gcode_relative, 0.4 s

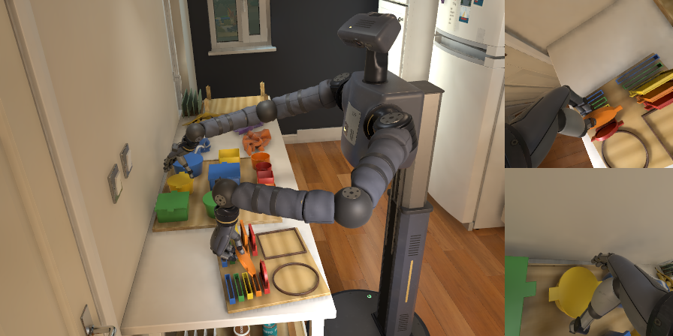R 738 -309 98, 0 0 -100, 78 -62 0, 96, tips 15 -21 118, 21 114 119, 4 115 121, -13 115 117, -28 111 97. L 537 309 140, -55 -13 -83, -83 -5 56, 0, tips 15 -40 124, 23 -51 125, 6 -51 125, -10 -43 56, -22 -42 51. Base. Camera 563 1279 894, -7 -89 -45, -99 11 -5

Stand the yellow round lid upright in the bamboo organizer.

T2 G91 G1 X-1.3 Y9.7 Z-12.0
